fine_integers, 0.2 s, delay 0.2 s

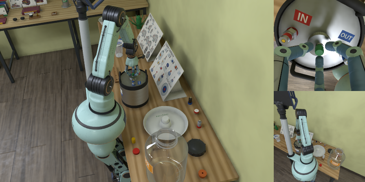R 228 325 257, 0 0 -100, -29 -96 0, 28, tips 0 -22 146, 19 11 146, -19 11 147. Base. Camera 15 -1169 1460, 11 73 -67, 98 -21 -6
22781,32516,25668,-31030,4612,-46,2796,0,-2194,14610,1912,1055,14646,-1908,1128,14669,0,0,0

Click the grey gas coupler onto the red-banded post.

22765,32483,28176,-31027,4610,-49,2783,0,-2241,14618,1903,1066,14649,-1913,1151,14670,0,-2,0
